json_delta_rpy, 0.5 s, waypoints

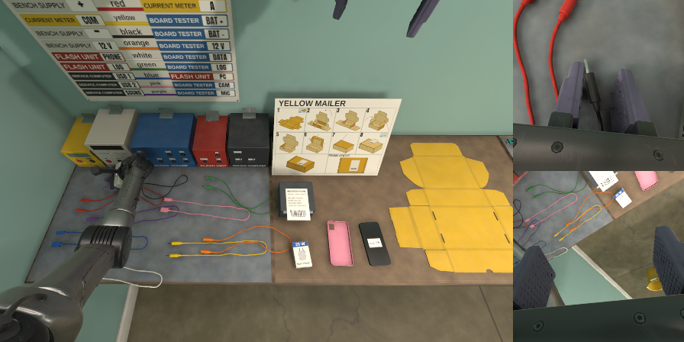R 613 25 643, 0 0 -100, 0 -100 0, 94. L 322 696 23, -51 68 -53, 80 60 0, 28. Base. Camera 219 28 823, 43 21 -88, 43 -90 0

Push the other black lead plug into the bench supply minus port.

{"right": {"position": {"x": -0.1, "y": 0.0, "z": -1.1}, "rotation": {"roll": 0.0, "pitch": 0.1, "yaw": 0.0}}, "left": {"position": {"x": -0.6, "y": -0.2, "z": 0.0}, "rotation": {"roll": -0.6, "pitch": -0.2, "yaw": 0.0}, "grip": 0.00}, "base": {"forward": 0.0, "left": 0.1, "turn_left": 0.0}}
